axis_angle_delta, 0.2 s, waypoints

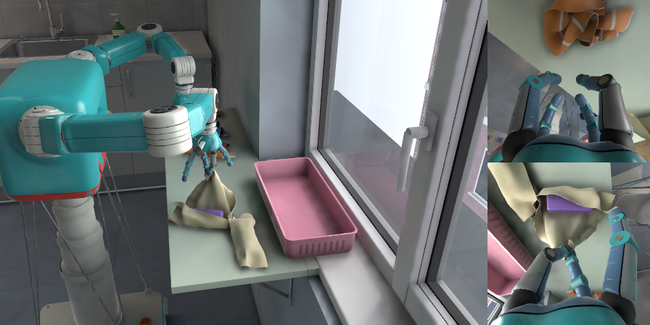R 428 -153 144, 0 0 -100, -43 90 -1, 0, tips 0 -5 125, 76 0 122, 0 2 126, -75 0 122. L 388 211 138, -2 0 -100, 100 -1 -2, 34, tips 0 24 123, 24 0 123, 0 -24 123, -24 0 123. Base. Camera 335 -1285 768, 15 87 -47, 98 -18 -1

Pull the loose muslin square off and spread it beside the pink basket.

right position: 0.0 -0.7 2.3; rotation: -0.14 0.96 -0.23 0.7; thumb: 0.0 2.6 -1.9; index: 0.0 0.0 0.0; middle: 0.0 -3.9 -3.1; ring: 0.0 0.0 0.0
left position: 0.0 0.0 0.0; gripper: 3.4; thumb: 0.0 0.0 0.0; index: 0.0 0.0 0.0; middle: 0.0 0.0 0.0; ring: 0.0 0.0 0.0
base: 0.0 0.0 0.0
